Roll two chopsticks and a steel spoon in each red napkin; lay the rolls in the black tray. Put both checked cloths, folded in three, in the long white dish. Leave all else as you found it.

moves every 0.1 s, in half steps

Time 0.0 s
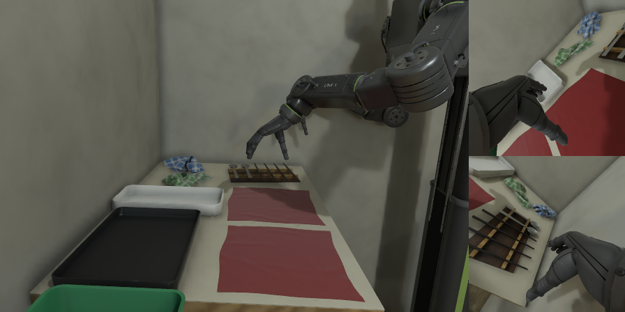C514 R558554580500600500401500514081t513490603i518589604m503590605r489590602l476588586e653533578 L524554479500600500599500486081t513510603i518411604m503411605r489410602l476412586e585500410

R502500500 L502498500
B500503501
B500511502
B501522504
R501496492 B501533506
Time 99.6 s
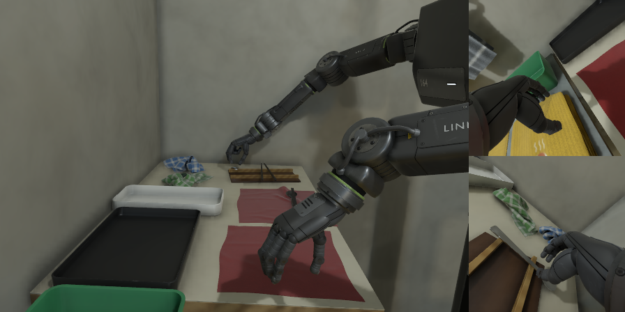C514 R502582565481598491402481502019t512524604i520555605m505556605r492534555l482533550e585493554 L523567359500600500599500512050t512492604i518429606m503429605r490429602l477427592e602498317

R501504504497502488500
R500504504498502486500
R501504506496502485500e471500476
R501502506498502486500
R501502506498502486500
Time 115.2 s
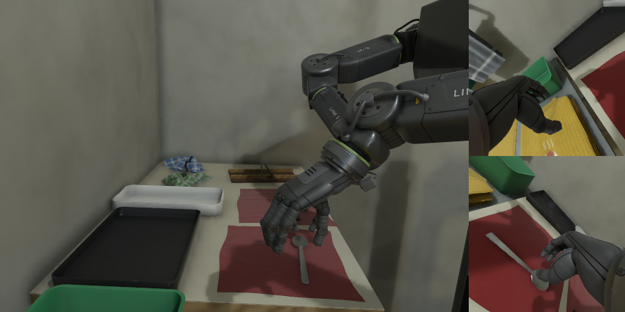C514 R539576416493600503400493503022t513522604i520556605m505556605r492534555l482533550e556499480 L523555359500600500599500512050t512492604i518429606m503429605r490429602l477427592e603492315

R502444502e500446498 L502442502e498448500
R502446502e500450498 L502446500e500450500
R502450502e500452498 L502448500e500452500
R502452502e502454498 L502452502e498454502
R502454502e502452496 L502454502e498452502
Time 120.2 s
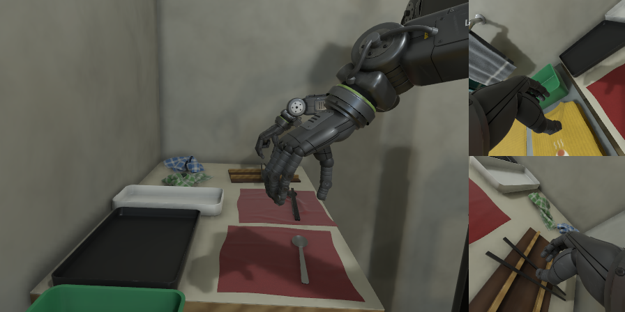C514 R531572551500600500400500497022t513522604i520556605m505556605r492534555l482533550e626514544 L523539359500600500599500512050t512492604i518429606m503429605r490429602l477427592e603475315

hold
hold
R502502500t500499500i500501500m500501500
R502508500t500493500i500507500m500507500
R502514500t500488500i500512500m500512500
R502520500t500487500i500513500m500513500
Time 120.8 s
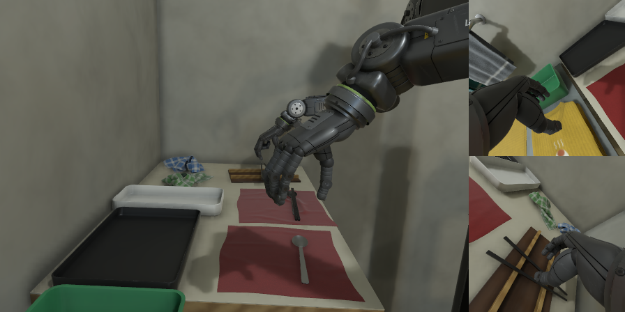C514 R531573551500600500400500497038t512514604i520565605m505565605r492534555l482533550e626514544 L523539359500600500599500512050t512492604i518429606m503429605r490429602l477427592e603475315

R502522500
R504524500500502500500i500504500
R504526500m500501500
R504526500
R502524500
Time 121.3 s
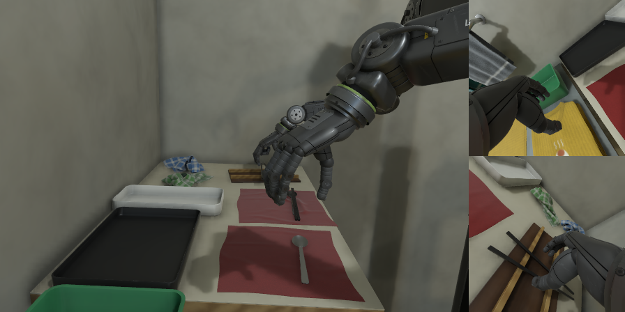C514 R531579551500600500400500498050t512508604i520571605m505571605r492534555l482533550e625516542 L523539359500600500599500512050t512492604i518429606m503429605r490429602l477427592e603475315

R502522502
R502520500
R502516500
hold
hold
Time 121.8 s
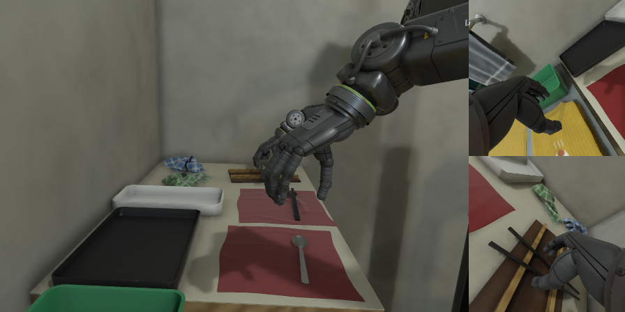C514 R531582552500600500400500498050t512508604i520571605m505571605r492534555l482533550e624517541 L523539359500600500599500512050t512492604i518429606m503429605r490429602l477427592e603475315

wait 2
R502502500
R502506500
R500510500
R500512500
R500514500
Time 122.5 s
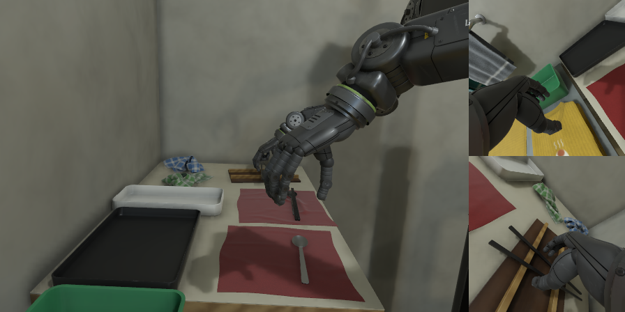C514 R531584552500600500400500498051t512508604i520571605m505571605r492534555l482533550e623517540 L523539359500600500599500512050t512492604i518429606m503429605r490429602l477427592e603475315

R502514500500498502500
R502514500
hold
hold
hold
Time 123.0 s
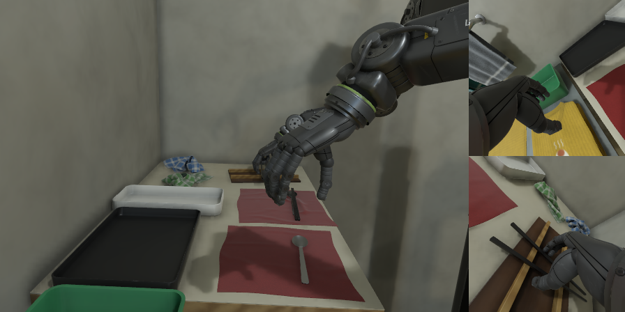C514 R531587552500600500400500497051t512508604i520571605m505571605r492534555l482533550e623518540 L523539359500600500599500512050t512492604i518429606m503429605r490429602l477427592e603475315

hold
Rt500506500i500495500m500494500
Rt500512500i500489500m500489500
Rt500512500i500488500m500488500
hold
Ri500498499m500498499r500500499
